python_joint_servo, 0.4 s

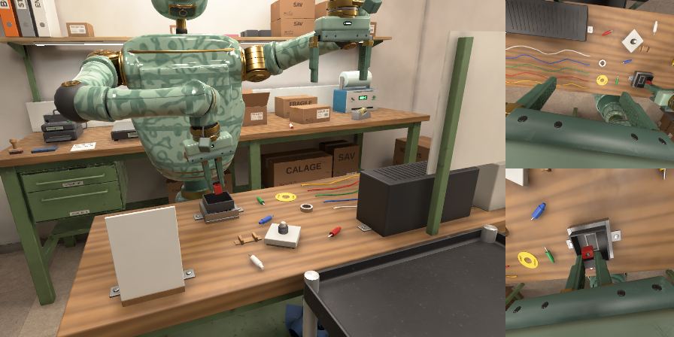R joints 83 7 -87 86 -130 103 38, 435 50 87, -9 11 -99, 13 -98 -12, 17. L joints 121 56 -93 90 156 -137 88, 482 345 335, 0 0 -100, 0 -100 0, 110. Torso joints 339. Camera 1157 4 361, -93 18 -32, 20 98 -3
right.servo_j([1.450, 0.121, -1.512, 1.501, -2.264, 1.797, 0.669])
right.gripper.move(0.017)
left.servo_j([2.115, 0.972, -1.615, 1.572, 2.722, -2.393, 1.538])
left.gripper.move(0.110)
torso.move(0.339)

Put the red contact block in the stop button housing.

right.servo_j([1.401, 0.109, -1.535, 1.469, -2.286, 1.750, 0.674])
right.gripper.move(0.000)
